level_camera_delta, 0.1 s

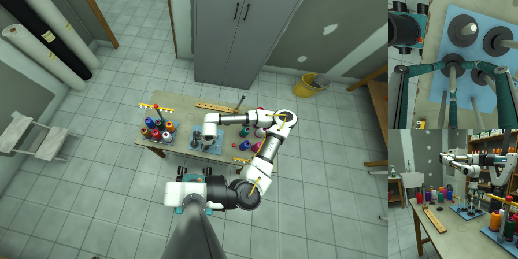R 79 983 254, 0 100 0, 45 1 89, 41, tips 0 -27 199, 23 13 199, -23 13 199. Base. Camera 1032, 0 93 36, 100 0 0

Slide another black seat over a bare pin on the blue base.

R500449500500500500500t500500499i500500500m500501500 B500500500
